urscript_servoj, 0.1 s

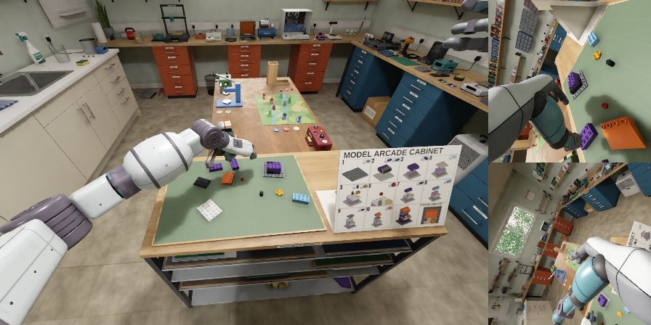R joints 26 60 38 136 -111 83 -55, 519 -417 618, 72 69 -12, 61 -70 -38, 119, tips 21 -14 152, 30 130 154, 6 130 155. L joints 67 28 -64 90 63 -49 -46, 777 -39 95, 50 0 -87, -3 100 -2, 51, tips 21 -9 153, 21 -107 154, 8 -54 93. Torso joints 546. Camera 140 -6 670, 72 -5 -69, -7 -100 0
servoj([0.4510, 1.0511, 0.6554, 2.3727, -1.9310, 1.4448, -0.9515]) # right
rq_move(0) # right
set_thumb([0.021, -0.014, 0.152]) # right
set_index([0.030, 0.130, 0.154]) # right
set_middle([0.006, 0.130, 0.155]) # right
servoj([1.1766, 0.4964, -1.1209, 1.5691, 1.0921, -0.8623, -0.8100]) # left
rq_move(145) # left
set_thumb([0.021, -0.009, 0.153]) # left
set_index([0.021, -0.107, 0.154]) # left
set_middle([0.008, -0.054, 0.093]) # left
set_torso([0.546])

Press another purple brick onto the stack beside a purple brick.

servoj([0.4510, 1.0525, 0.6533, 2.3731, -1.9324, 1.4449, -0.9499]) # right
servoj([1.1559, 0.5653, -1.0974, 1.5784, 1.1025, -0.8503, -0.8205]) # left
